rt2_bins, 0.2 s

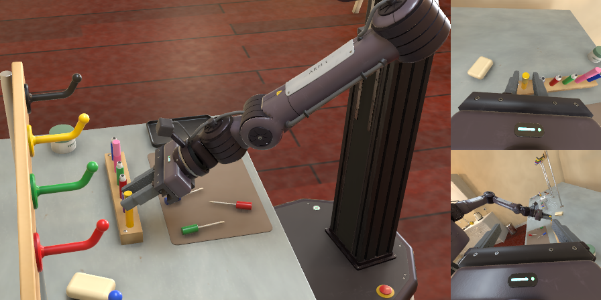R 509 -145 1137, 6 100 -7, 92 -8 -39, 110. L 637 278 873, 76 -29 -59, -35 -94 1, 28. Camera 923 1292 1724, -34 -74 -58, -91 40 3

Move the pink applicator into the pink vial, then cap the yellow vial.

0 128 128 128 128 128 128 0 129 128 127 145 179 152 190
